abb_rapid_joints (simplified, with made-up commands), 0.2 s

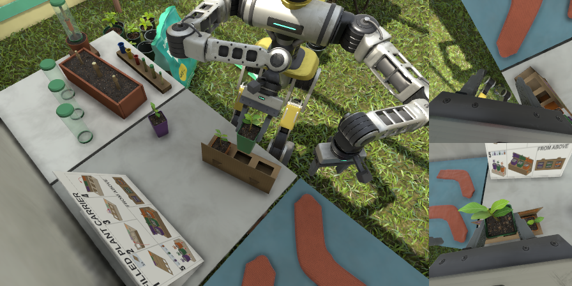R joints 95 8 -83 101 -125 100 92, 479 34 230, 66 -4 -75, -7 -100 0, 54. L joints 82 51 -69 95 -94 106 73, 467 271 173, 0 0 -100, 51 -86 0, 70. Torso joints 350. Base. Camera 908 128 882, -47 -22 -86, -43 90 0
T_ROB_R: MoveAbsJ [95.2,7.7,-83.2,101.3,-124.8,100.1,92.2], v10, fine, tool0;
T_ROB_R: g_MoveTo 54.4;
T_ROB_L: MoveAbsJ [82.4,51.4,-68.8,94.9,-93.5,105.5,72.6], v10, fine, tool0;
T_ROB_L: g_MoveTo 70.1;
Set_torso [349.7];
Set_base [0.0,0.0,0.0];

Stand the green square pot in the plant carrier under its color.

T_ROB_R: MoveAbsJ [95.2,7.4,-83.2,100.7,-124.8,100.1,92.0], v80, fine, tool0;
T_ROB_R: g_MoveTo 49.5;
T_ROB_L: MoveAbsJ [82.3,51.4,-68.9,94.6,-93.6,105.4,72.4], v50, fine, tool0;
Set_base [-9.3,0.3,-1.3];
